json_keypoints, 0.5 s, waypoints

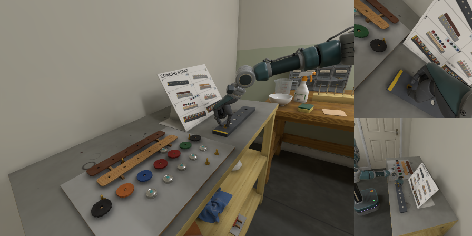R 439 -489 34, -16 3 -99, 97 -21 -16, 6, tips 15 32 124, 16 62 125, 6 43 70, -10 40 63, -22 40 56. Base. Camera 283 194 352, 47 -80 -37, -88 -47 -9
{"arm": {"points": [457.4, -492.9, 152.3, 426.2, -486.1, 35.9, 451.0, -491.4, 31.7], "thumb": [15.2, 31.8, 124.3], "index": [15.6, 61.6, 125.4], "middle": [6.4, 43.4, 69.9], "ring": [-10.2, 40.4, 63.2], "little": [-21.8, 40.1, 56.4]}, "base": [0.0, 0.0, 0.000]}

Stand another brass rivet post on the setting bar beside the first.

{"arm": {"points": [453.6, -491.4, 173.0, 421.7, -484.4, 56.8, 447.9, -490.0, 52.4], "thumb": [15.3, 31.4, 124.4], "index": [15.4, 61.9, 125.4], "middle": [6.4, 43.0, 73.5], "ring": [-10.2, 40.2, 66.1], "little": [-21.8, 40.1, 58.7]}}
